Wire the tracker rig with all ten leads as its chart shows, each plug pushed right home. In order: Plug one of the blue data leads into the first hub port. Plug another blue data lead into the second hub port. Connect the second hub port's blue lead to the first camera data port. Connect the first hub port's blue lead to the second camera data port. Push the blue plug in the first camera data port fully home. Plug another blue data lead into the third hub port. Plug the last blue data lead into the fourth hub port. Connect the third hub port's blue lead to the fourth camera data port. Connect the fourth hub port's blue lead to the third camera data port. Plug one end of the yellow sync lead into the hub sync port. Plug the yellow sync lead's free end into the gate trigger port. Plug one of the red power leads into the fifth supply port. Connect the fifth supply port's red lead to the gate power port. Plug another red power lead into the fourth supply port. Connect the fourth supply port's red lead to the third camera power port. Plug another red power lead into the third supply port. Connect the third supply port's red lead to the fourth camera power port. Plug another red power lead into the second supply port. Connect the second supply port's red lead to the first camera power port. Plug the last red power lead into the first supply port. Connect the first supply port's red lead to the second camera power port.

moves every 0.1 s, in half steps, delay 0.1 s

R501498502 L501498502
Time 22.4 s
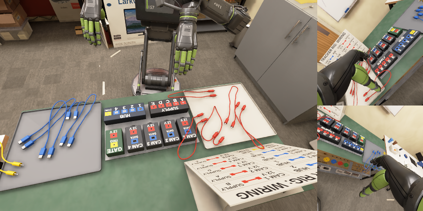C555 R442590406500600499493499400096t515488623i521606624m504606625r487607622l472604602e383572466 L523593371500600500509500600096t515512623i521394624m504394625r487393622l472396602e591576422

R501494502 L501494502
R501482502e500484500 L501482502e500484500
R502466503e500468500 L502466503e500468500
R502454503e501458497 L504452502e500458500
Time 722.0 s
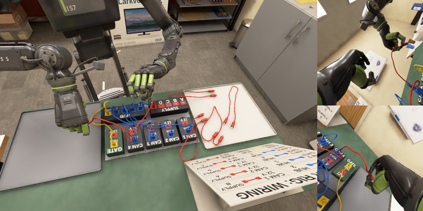C555 R447610305496600496535498406002t519533607i519556608m507545562r490543556l478542550e363558325 L489592320489539409557578526013t517473607i517433608m506457575r490460566l479461560e523605442

R512498500508518467500e478514506
R510498505506518468500
R510498505504520469500t499506496
R511500507504520469500
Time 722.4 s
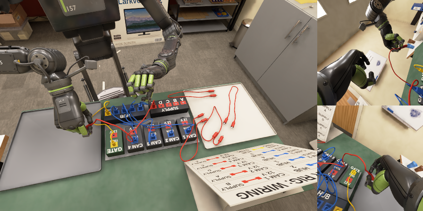C555 R450610305520598501521497402002t519533607i519556608m507545562r490543556l478542550e358561326 L489592320489539409557578526013t517473607i517433608m506457575r490460566l479461560e523605442

R512500509504520469500
R511500510502520468500
R511502510500520469500
R514502510500520469500
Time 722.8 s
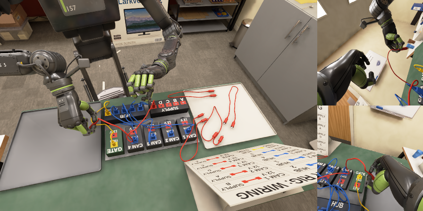C555 R454610306543590499504497400002t518534607i519556609m507545562r490543556l478542550e355567329 L489592320489539409557578526013t517473607i517433608m506457575r490460566l479461560e523605442

R514500510497520469500
R512502512497520469500
R512508512495520470500e503532512
R511522510494520471500
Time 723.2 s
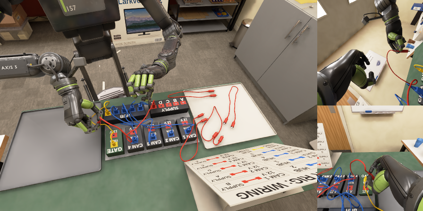C555 R458611308564576488486496401002t518534607i519556609m507545562r490543556l478542550e354576332 L489592320489539409558578526013t517473607i517433608m506457575r490460566l479461560e523605442

R507538507495518473500
R503554505495518473500
R501560506494516475500
R500552507494512483500i501492494
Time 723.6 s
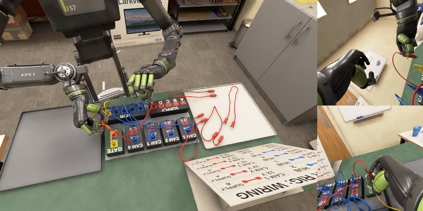C555 R460621309576561477473497404002t518534607i519556609m507545562r490543556l478542550e354588338 L489592320489539409557578526013t517473607i517433608m506457575r490460566l479461560e523605442

R500534504494508487500i501492495e506526517
R499516503497506492500
Rt500506497
hold
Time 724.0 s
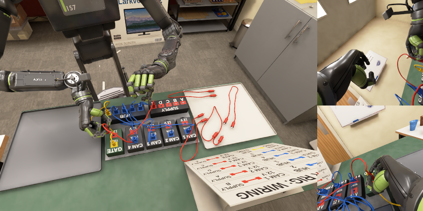C555 R460626309578556472468497405002t518534607i519556608m507545562r490543556l478542550e355592341 L489592320489539409557578526013t517473607i517433608m506457575r490460566l479461560e523605442

hold
hold
L500498500
R498498501500494493500e487508510 L506502487503500501500
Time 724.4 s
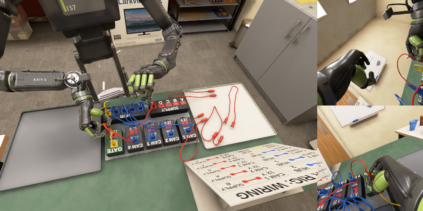C555 R460626309578556472468497405002t518533607i519556608m507545562r490543556l478542550e355592341 L489592320489539409557578526013t517473607i517433608m506457575r490460566l479461560e523605442

R498498501501490483500e473518521 L515510472508498502500
R496500500502488480500t500507496e470522528 L529522456517498501500
R498498501500488481500t500506496e473520529 L542534446524496501500
R498498501500494488500 L548540444532498502500
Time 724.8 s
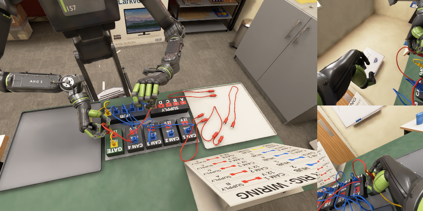C555 R460626309586547479475501403002t517533607i519556608m507545562r490543556l478542550e351595345 L494597313489547412556575533013t517473607i517433608m506457575r490460566l479461560e525602437

R498498501500498496500 L551542445534500502500
L552538444536502501500
L549538442537504498500e500442420
L546536441536504497500
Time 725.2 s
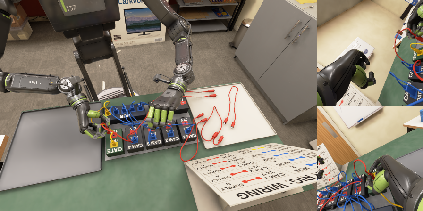C555 R460625309588544480477502403002t517533607i519556608m507545562r490543556l478542550e349596347 L505607300487568428556565551013t517473607i517433608m506457575r490460566l479461560e529591423

L543532445533504496500
L533524458526504496500
L523516472518504496500
L512508488
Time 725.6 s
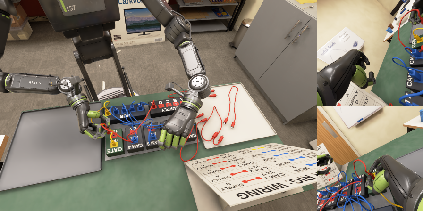C555 R460625309588543480477502403002t517533607i519556608m507545562r490543556l478542550e348596347 L514615289487583446560550562013t517473607i517433608m506457575r490460566l479461560e522579401

hold
hold
hold
hold
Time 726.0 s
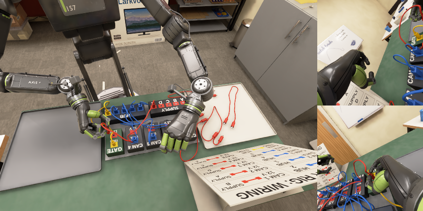C555 R460625309588543480477502403002t517533607i519556608m507545562r490543556l478542550e348596347 L514615289487584447560549563013t517473607i517433608m506457575r490460566l479461560e521578400

L499500503
hold
L499498503
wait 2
R500504500503496501500
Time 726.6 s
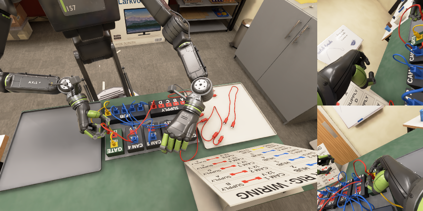C555 R460625309588543480477502403002t517533607i519556608m507545562r490543556l478542550e348596347 L514616289487584447560549563013t517473607i517433608m506457575r490460566l479461560e521578400

R502510499504492500500e495502503
R503516498507488500500e494504506
R504520500507486500500e496502505
R504516500504490500500e500504504
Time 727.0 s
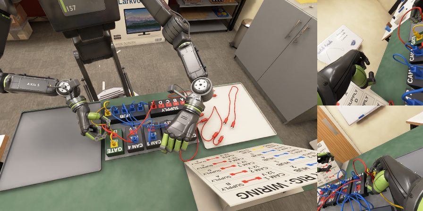C555 R461629309589544489484506401002t517533607i519556608m507545562r490543556l478542550e347597348 L514616288487584447560549563013t517473607i517433608m506457575r490460566l479461560e521578400

R507512503503494501500e504510507
R509506506e507514507
R509500506e507512507
R506498506
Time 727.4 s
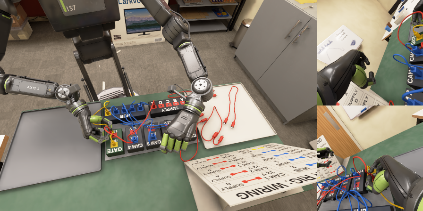C555 R462631309589545493488508401002t517533607i519556608m507545562r490543556l478542550e348599349 L514616288487584447560549563013t517473607i517433608m506457575r490460566l479461560e521578400

R503496505
hold
hold
R501498502
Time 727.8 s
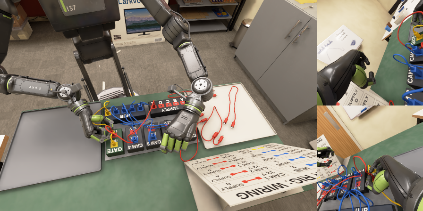C555 R463631310589545493488508401002t517533607i519556608m507545562r490543556l478542550e349599350 L514616288487584447560549563013t517473607i517433608m506457575r490460566l479461560e521578400

hold
R499498503501500497500
R498498501502500492500e497516518
R497500502504500483500t501507496i501492496
R495502503503500479500e496534543
R496500500502500480500e499536548
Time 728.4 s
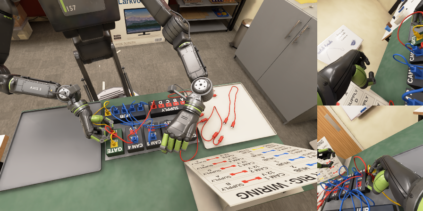C555 R463631310592539494489510401002t517533607i519556608m507545562r490543556l478542550e348602353 L514616288487584447560549563013t517473607i517433608m506457575r490460566l479461560e521578400

hold
hold
hold
R499498503
R499498503
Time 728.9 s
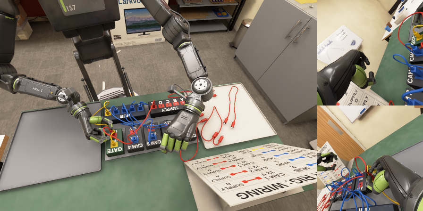C555 R463631310595531494490512401002t518533607i518556608m507545562r490543556l478542550e347607359 L514616288487584447560549563013t517473607i517433608m506457575r490460566l479461560e521578400

R499500503
R501504502e506512513
R501504502e508516516
R499506503502500499500e506512513
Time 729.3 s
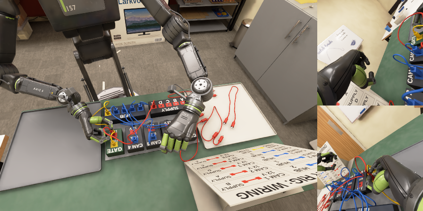C555 R463632310595531494490512401002t518533607i518556608m507545562r490543556l478542550e348608361 L514616288487584447560549563013t517473607i517433608m506457575r490460566l479461560e521578400

Rt500508497i501492496
R499504503500500500500t501508496i502491495
Rt501510496i502490494
Rt501511495i502489493
